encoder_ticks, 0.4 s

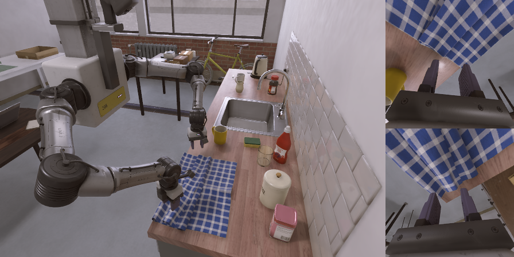R joints 83 52 -112 108 76 -66 -3, 467 -271 1019, 1 0 -100, 89 -46 1, 40. L joints 81 31 -109 105 75 -70 15, 468 116 1019, 1 0 -100, -89 -46 -1, 40. Torso joints 517. Camera 711 -781 1722, -24 81 -54, 96 28 -1
2992,2634,778,3274,2914,1300,2017,40,2970,2404,810,3237,2907,1257,2214,40,517

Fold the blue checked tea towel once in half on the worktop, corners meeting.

2986,2596,796,3189,2934,1322,2157,40,2963,2391,828,3159,2916,1271,2336,40,517
